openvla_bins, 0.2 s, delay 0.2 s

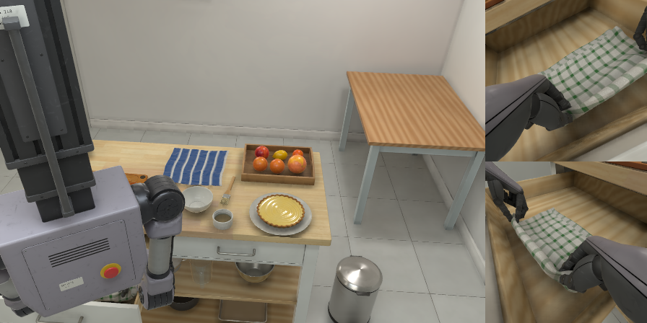R -477 525 1682, -30 95 11, -54 -26 80, 0, tips 14 42 124, 21 56 127, 5 59 123, -12 43 56, -28 40 51. L -721 530 1660, 18 95 25, -5 26 -96, 2, tips 13 -41 124, 21 -55 127, 5 -61 124, -12 -43 56, -28 -40 51. Base. Camera 1452, 2 -81 -58

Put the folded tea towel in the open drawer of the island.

128 130 128 129 127 128 0 128 128 128 128 128 128 128 128 128 128 128 128 128 128 128 128 130 128 122 127 127 0 128 128 128 128 128 128 128 128 128 128 128 128 128 128 128 128 128 128
